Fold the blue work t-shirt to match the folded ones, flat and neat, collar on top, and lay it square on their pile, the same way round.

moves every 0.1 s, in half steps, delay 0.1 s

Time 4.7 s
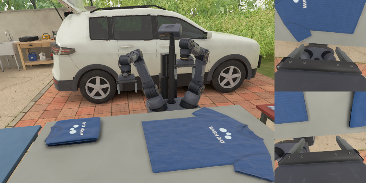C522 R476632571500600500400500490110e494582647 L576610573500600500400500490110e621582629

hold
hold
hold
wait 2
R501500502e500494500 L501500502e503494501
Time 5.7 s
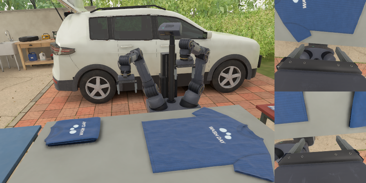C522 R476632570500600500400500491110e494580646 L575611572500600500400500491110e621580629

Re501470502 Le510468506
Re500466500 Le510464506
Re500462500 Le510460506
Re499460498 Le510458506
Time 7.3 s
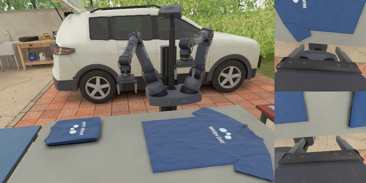C522 R476632570500600500400500491110e494548642 L576611572500600500400500491110e627546631

Re498468488 Le498468497
Re497476490 L502498503e498474497
R504496503e498480492 Le498480497
Re499484494 Le500484496
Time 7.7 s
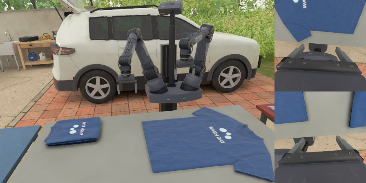C522 R476633570500600500400500491110e493541640 L576611572500600500400500490110e627539630

hold
Re498492497 L501496502e499492498
hold
hold
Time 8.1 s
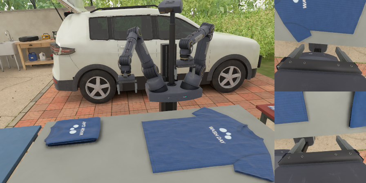C522 R476632570500600500400500491110e493539639 L576610572500600500400500490110e627537630

L502500503
hold
R501496502
E504501
E524508
E555519
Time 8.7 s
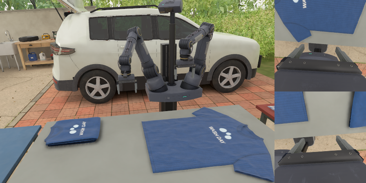C522 R476632570500600500400500491110e493538639 L576611572500600500400500490110e626536630

E588531
E609538
E610539
E589531
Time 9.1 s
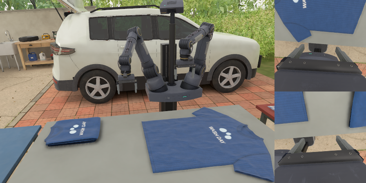C522 R476632570500600500400500491110e493538639 L576611572500600500400500490110e626536630

E555519
hold
hold
hold
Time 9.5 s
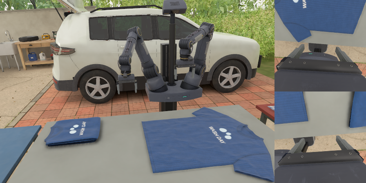C522 R476632570500600500400500491110e493538639 L576611572500600500400500490110e626536630

hold
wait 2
R504502498500496500500 L512504499500504500500
R509506495500490500495 L522512496500510500495
R513510487500482500500 L535520493500516500500
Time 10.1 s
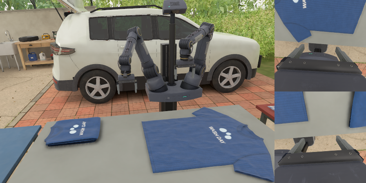C522 R476632570500600500401500490110e492538638 L576611572500600500400500492110e627537630

R518516484500476500490 L545526492500522500490
R522520478500470500500 L557534487500530500500
R524524476500468500495 L566540484500534500495
R525524472498466500500 L570542485500536500500
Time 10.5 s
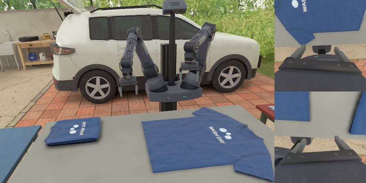C522 R479636567500600501404501474100e492539634 L585616570500600500400500507100e631537630

R525526472498464500495 L572544485500536500495
R525526472498462500500 L572544485498536500500
R525526472500462500495 L572544483498536500495
R525526472500464500500 L572542483500536500500
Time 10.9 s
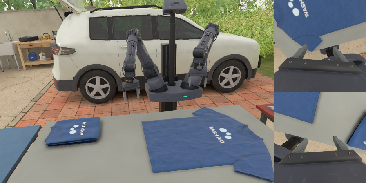C522 R484642561501600500413501450090e491541627 L599626566500600500405500532090e636538628

R525526472500464500495 L570544485500536500495
R525526472498464500500 L570544485500536500500
R525524472498464502495 L570544485500536500495
R523524474500464502500 L570542485498536500500
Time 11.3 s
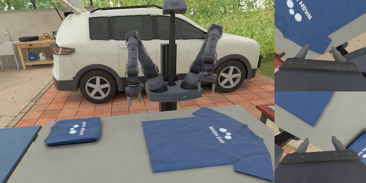C522 R489647554501600500430501429080e490544619 L614635562500600500417500556080e641540626

R525526472500464500495 L572544483498536500495
R525526472500464500500 L570544483500536500500
R523526472498464500495 L570542483500536500495
R525526472498462500500 L570544485500538500500
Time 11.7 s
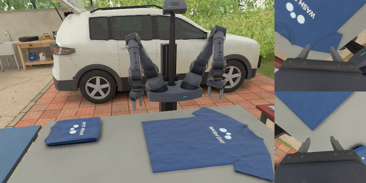C522 R494653548500600501450500413070e490548611 L628644559500600500434500575070e646543622

R525526472500464500495 L570544485498538500495
R525526472500464500500 L568542484498536500500
R525526472500464500495 L572544483498536500495
R523526472498464500500 L570544483500536500500
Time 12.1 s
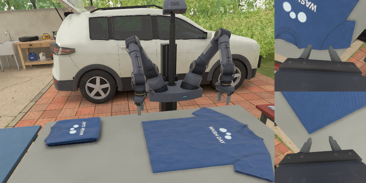C522 R499659542500600500474500403060e489552604 L642654555500600500456500590060e652548617

R523526472498464500497 L568542484500536498497
R520522476500468500500 L560538486500532498500
R518518482500474500500 L551532489498526500500
R513512487500480500500 L537522492498520500500
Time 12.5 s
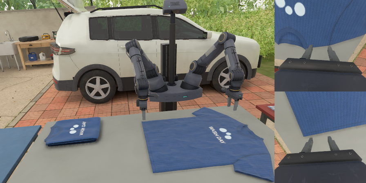C522 R504664536500600500499500400052e490557597 L656663551500600501479499598052e659555612

R509510491498486500500 L526514497500514500500
L512506499
R500500500500498500497 L506502501500502500497
R500498502500500500497 L500500500498500500497
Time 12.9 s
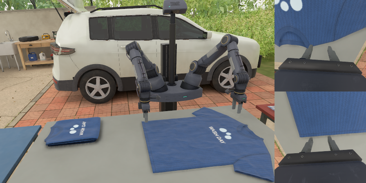C522 R506667534500600500510500400052e490560594 L662667550500600501490499599052e662558610

L500498502
hold
L500498502
hold
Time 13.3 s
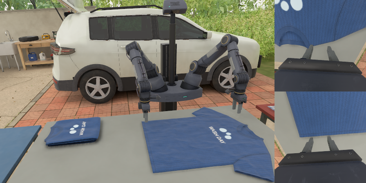C522 R506667534500600500510500401049e490560594 L662667550500600500490500599049e662558610

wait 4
R498498504 L500498504
hold
L500496502
hold
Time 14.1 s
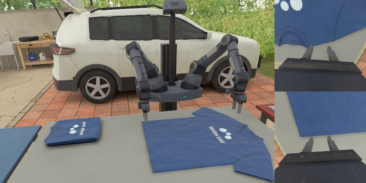C522 R505667534500600500510500400049e490559594 L662667550500600500490500599049e662558611

hold
R502504502 L500506502
R502510502 L500512502
R500520502 L502520502
